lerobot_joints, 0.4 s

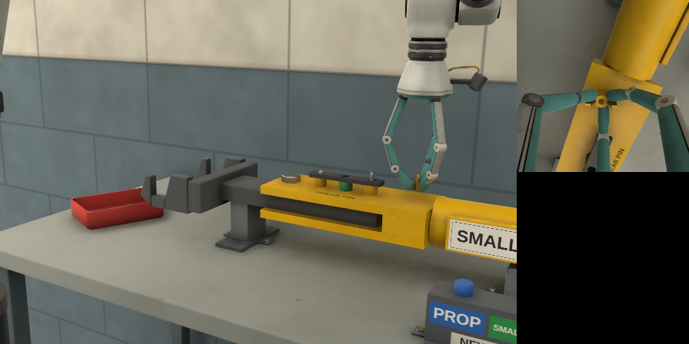R joints 93 40 -118 59 -74 68 26, 654 -306 155, 0 0 -100, -99 17 0, 12, tips 0 -14 199, 9 5 199, -11 7 200. Torso joints 481. Base. Camera -342 -616 420, 82 52 -24, 53 -85 1
{"j1.pos": 92.8, "j2.pos": 39.7, "j3.pos": -118.0, "j4.pos": 58.9, "j5.pos": -74.2, "j6.pos": 68.5, "j7.pos": 25.5, "grip.pos": 7, "thumb_x.pos": 0.0, "thumb_y.pos": -13.6, "thumb_z.pos": 199.4, "index_x.pos": 9.4, "index_y.pos": 5.4, "index_z.pos": 199.2, "middle_x.pos": -10.6, "middle_y.pos": 7.3, "middle_z.pos": 199.9, "t1.pos": 480.6, "forward.pos": 0.0, "left.pos": 0.0, "turn_left.pos": 0.0}

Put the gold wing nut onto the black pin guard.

{"j1.pos": 96.4, "j2.pos": 39.3, "j3.pos": -117.6, "j4.pos": 65.7, "j5.pos": -75.6, "j6.pos": 70.5, "j7.pos": 32.6, "grip.pos": 0, "thumb_x.pos": 0.0, "thumb_y.pos": -2.6, "thumb_z.pos": 195.4, "index_x.pos": -2.6, "index_y.pos": -1.6, "index_z.pos": 194.2, "middle_x.pos": 3.4, "middle_y.pos": -2.7, "middle_z.pos": 193.9, "t1.pos": 480.6, "forward.pos": 0.0, "left.pos": -0.1, "turn_left.pos": 0.0}
